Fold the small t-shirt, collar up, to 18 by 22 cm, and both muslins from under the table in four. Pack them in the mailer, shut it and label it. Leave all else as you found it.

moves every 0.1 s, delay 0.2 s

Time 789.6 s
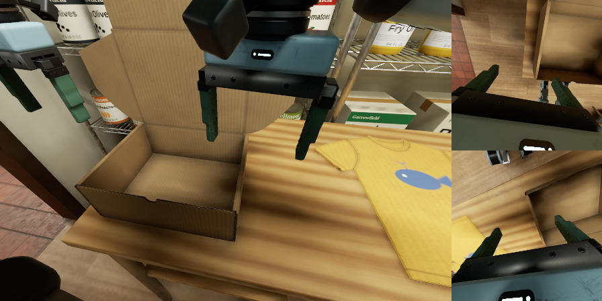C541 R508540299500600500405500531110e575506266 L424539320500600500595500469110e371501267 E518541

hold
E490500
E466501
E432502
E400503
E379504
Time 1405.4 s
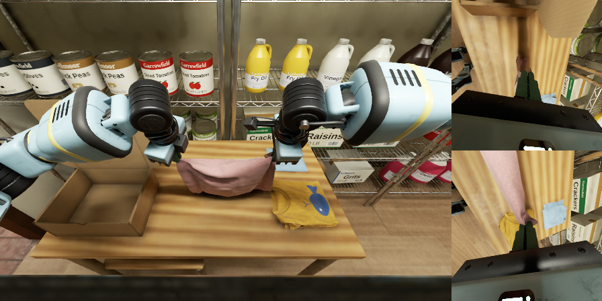C544 R534593336502595531500469595002e606533298 L462593336497595530525471592002e393563299 E500544

R500510483495500501500 L500510483496500499500
R500511483496500500500e501501499 L500511483496500499500
R499511483496500500500 L500511483495500500500
R499511484496500500500 L500511483495501500500
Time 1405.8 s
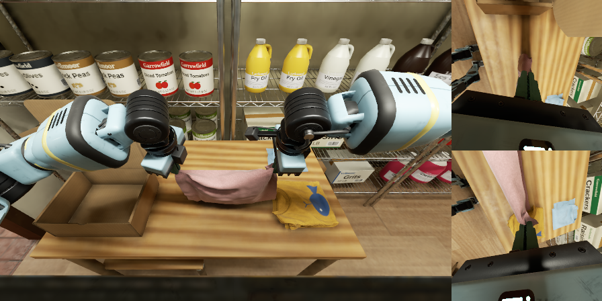C544 R534597328502597524500476597002e607534298 L463597328497597525525477594002e392565297 E500544

R500514483495500501500 L500513483496501500500
R501513484496500501500 L500513484496500499500
R501513484496500500500 L500513484496500499500
R500514484496500500500 L499513485496500500500
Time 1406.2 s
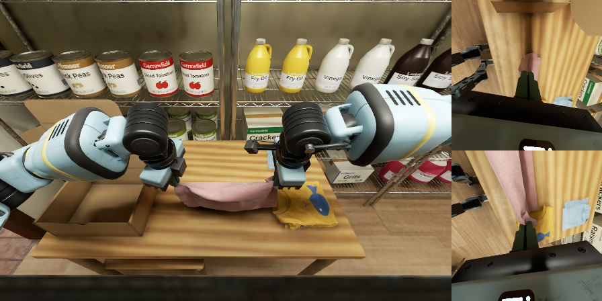C544 R534603321501598518500482598002e608537297 L463602321498598519526483595002e391569296 E500544

R499514485496500501500 L499515485495500500500
R500515485495500501500 L500515485495500499500
R500516485495500500500 L501516485496500499500
R500516486496500500500 L500516485496500500500
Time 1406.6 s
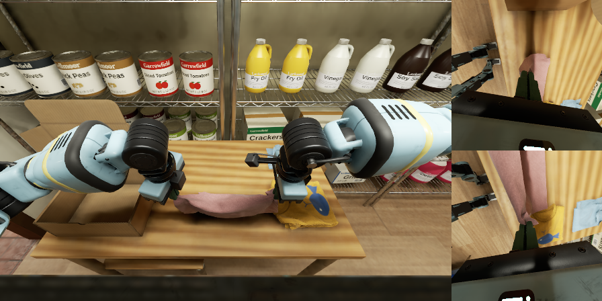C544 R534609315500599512500488599002e609541298 L463608315499599512526489596002e390573293 E500544

R500516486496500501500 L500516485496500500500
R500516486496500501500 L500516486496500499500
R500518486496500500500 L500518487496500499500
R500518487496500500500e499507501 L499518488496500500500
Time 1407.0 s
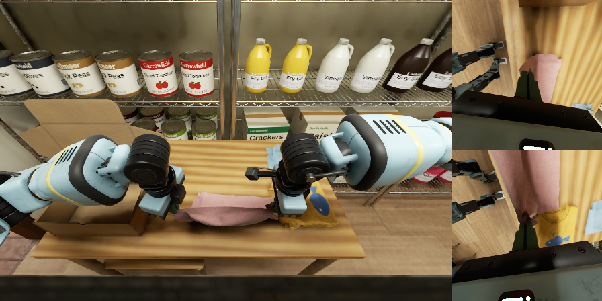C544 R534616309500600506500494600002e609545298 L463615308499600506526494596002e389577291 E500544

R500514490496500501500 L499514489496500500500
R500510493 L500510492
R500506496499500500500
hold
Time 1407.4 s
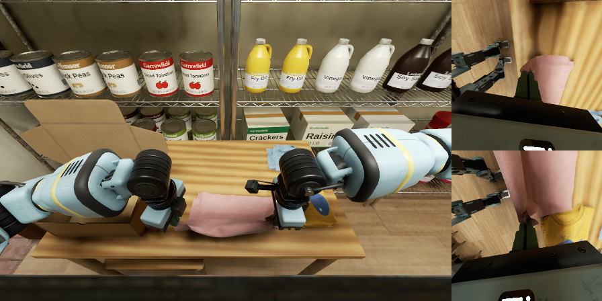C544 R534622304499600500500500600002e609548298 L463622304500600501526499597002e388580289 E500544

L500500500
hold
hold
hold
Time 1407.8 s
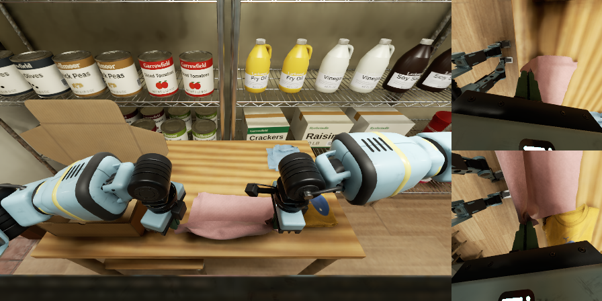C544 R534623303499600500500500600002e609549298 L463623303500600500526500597002e388581289 E500544

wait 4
R500496503501500500500 L500496503
R500491506 L500491506501500500500e500492505
R499486509502500499500 L499486510503500501500
R499483511503500499500 L498484511503500501500
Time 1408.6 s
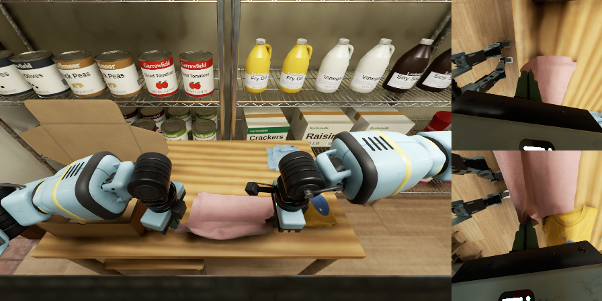C544 R534621304499600501500499600002e609547298 L463621304500600501526499597002e388579289 E500544

R498481513504500499500 L498481513503500501500
R499482513504500499500 L498481513504500501500
R498482513504500499500 L498482514504500500500
R498482513504500500500 L498482514503500501500
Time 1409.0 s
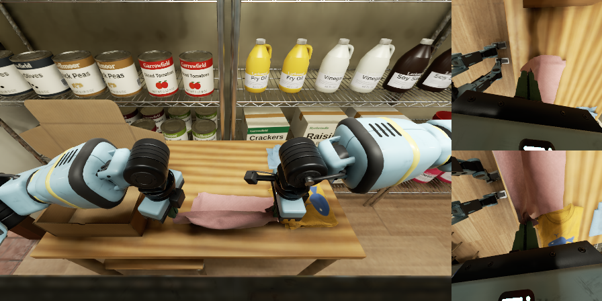C544 R533614309501600506500494600002e608543298 L462613309499600506526494596002e389575292 E500544

R498482514504500500500 L497482514503500501500
R499482514503500499500 L498482514504500501500e499482505
R498482514503500499500 L497483514504500501500e497476505
R497482514504500499500 L497482514504500501500e498479504
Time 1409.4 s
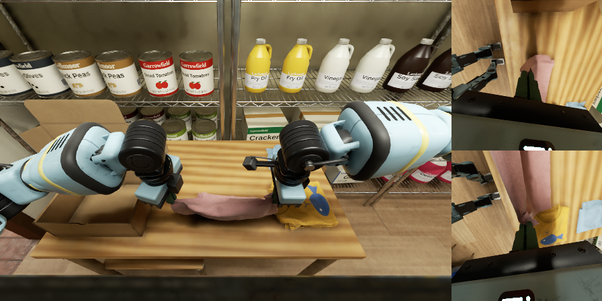C544 R532606315502599511500489599002e607539299 L461606315498599511526490596002e389569294 E500544

R497483514504500499500 L497483514504500500500e500487503
R497482515504500499500 L498482515504500500500e501490503
R498483515504500499500 L497483515504499501500e501489503
R498482515506500500500 L497483515505500501500e499483503
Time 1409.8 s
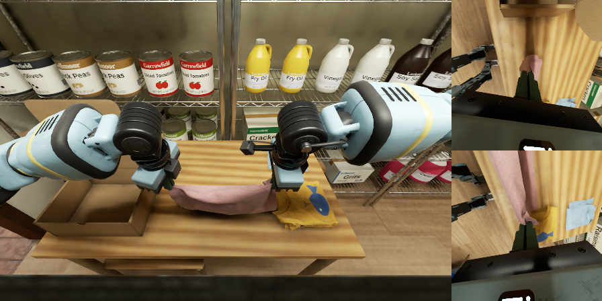C544 R531599321503599517500483599002e605535299 L460598321497598517526484595002e389562296 E500544

R497483514506500500500 L497483515506500501500e497478502
R497483515506501499500 L497483515506500501500e498482501
R496481516506501499500 L497481516506500501500
R496482516506500499500 L496482516506500500500
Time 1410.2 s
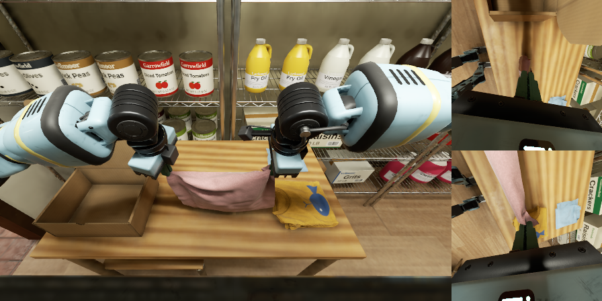C544 R530591328504597525500475597002e603530299 L458591328495597525526477594002e388554296 E500544

R496483516506500499500 L496483516506499500500
R496483516506500499500 L496483516506499501500
R496485517506500499500e493489501 L497485517506500501500
R496486517506500499500 L497485518506500501500
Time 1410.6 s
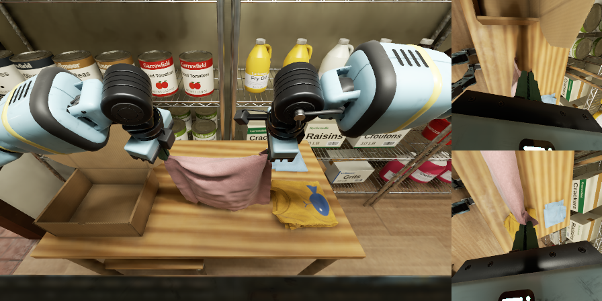C544 R528584335505594533500467594002e601527300 L457583335494594533525469592002e388551297 E500544

R496487518506501499500 L496487518506500501500
R496487519506501499500 L496487519507500501500
R496489520507501498500 L496489520507499502500
R497491521507501498500 L497491520507499502500
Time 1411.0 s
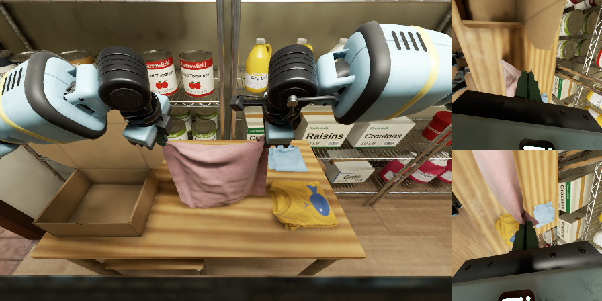C544 R527578342507591541500459591002e597523300 L455577342493591542526461589002e389548297 E500544

R498493518506501499500 L497493518506499502500
R498495513505500499500 L498495513505499501500
R498497506 L499497507e500496499
hold
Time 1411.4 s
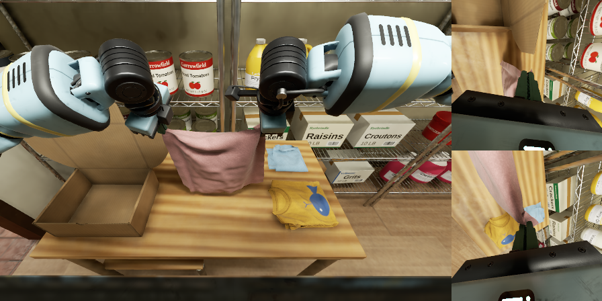C544 R525574350509587549500451587002e594522301 L454574350490587549526455585002e390547298 E500544

R500500500
hold
hold
L500500500
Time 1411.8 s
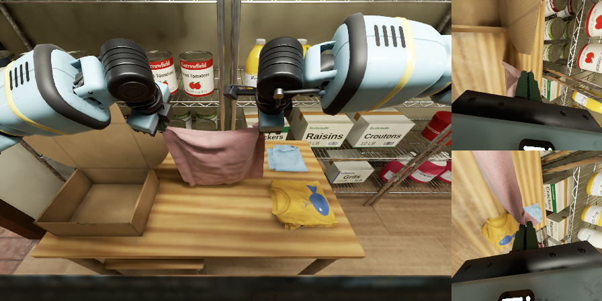C544 R525575351509586550500450587002e594522302 L454574351490586550525454585002e390547298 E500544

hold
R500504499 L500504499500500501500
R500508499501501499500 L500508499501500501500
R500513498 L501513498502499501500
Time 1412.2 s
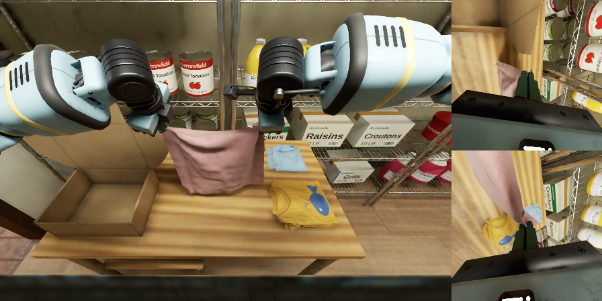C544 R525575351509586550500450587002e594522302 L453575350489586550526454585002e390547298 E500544

R500516496502501498500 L500516496502499501500
R500517494 L500517494501499502500
R500516493501501499500 L500515493
R500514491499501500500 L500513491499500500500
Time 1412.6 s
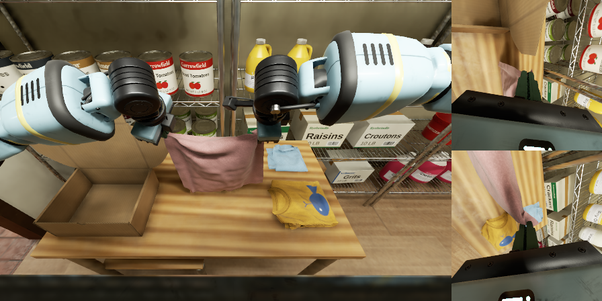C544 R525581349512585551500448586002e593525303 L454581349487585551525453584002e389550297 E500544

R499513489496500500500 L500513489496500499500
R499511486495499501500 L500512486495500499500
R500511484494499501500 L500511484494501499500
R501510483494499501500 L500510482494501499500e495502497
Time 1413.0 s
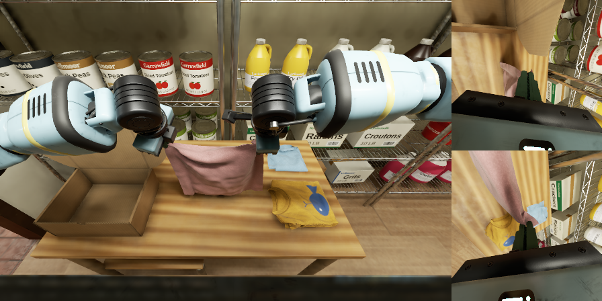C544 R525587344512587548500452588002e593527303 L454587344487587548525456586002e388553297 E500544

R500509482494500501500 L500509482495501499500e495501496
R500510481495500502500 L499510481495501499500e495503496
R500509481495499502500 L499510481494500499500
R501511481494499501500 L500511481494500499500
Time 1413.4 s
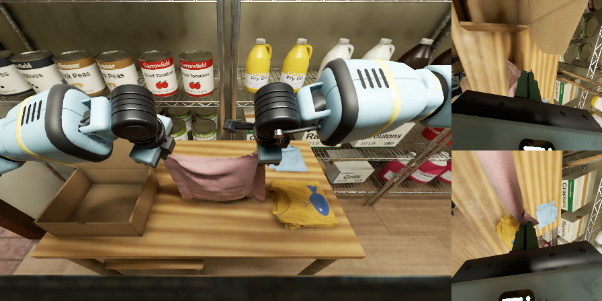C544 R525591337510591541500459591002e595529303 L454591337489590541526462589002e386554295 E500544

R500510483494500501500e502501499 L500510483495501499500
R500512484495500501500 L499511484495500499500
R500512485495500501500 L499512485495500499500
R500512485495500500500 L500513485495500499500
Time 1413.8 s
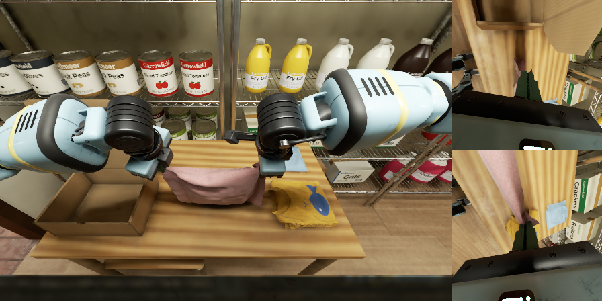C544 R525596329508594534500466594002e596531303 L454595329491594534526469592002e385557294 E500544

R500512486495500500500 L500512485495500499500
R500512485496499501500 L500512485495500500500
R500513485496500501500 L500513486495500500500
R500513486495500500500 L501513486496500499500
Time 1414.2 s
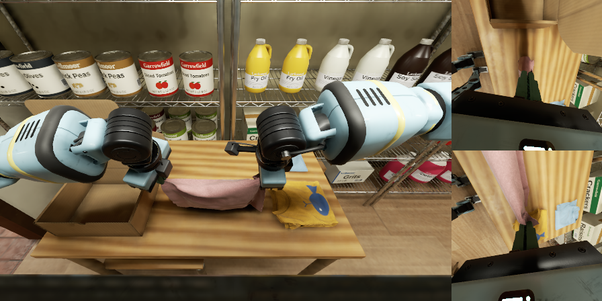C544 R525601323507596527500473596002e597534303 L453601323492596527525476594002e384560292 E500544

R500513486495500500500 L500513486496500499500
R500514486496500501500 L499513486495500500500
R500514487496500501500 L500513486495500500500
R500514487495500500500 L500514486495500499500
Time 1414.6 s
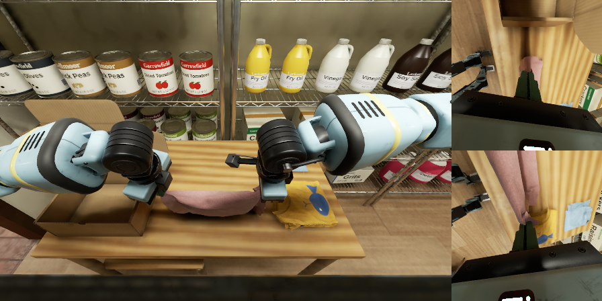C544 R525607317506598521500479598002e597537304 L454606317493598521525482595002e383563291 E500544

R500514487495500500500 L500514487496500499500
R500514487496500501500 L500514487496501500500e498504498
R500514487496500501500 L500514487495501500500
R500515487495500501500 L500515488495500499500
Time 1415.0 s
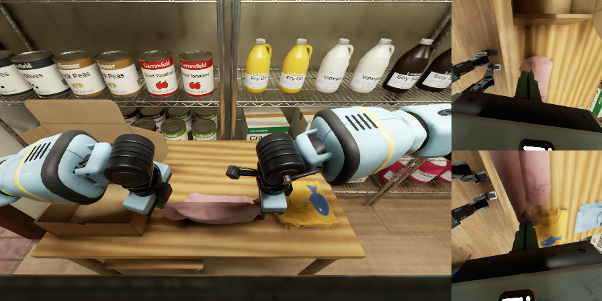C544 R525613311506599514500486599002e598541304 L454612311494599515526488596002e382566290 E500544

R500515488495499500500 L500515488495500499500
R500516488495499500500e499507501 L500515488496500500500
R499515489496500501500 L500515488496500500500
R500512490496500501500 L500513490496500499500
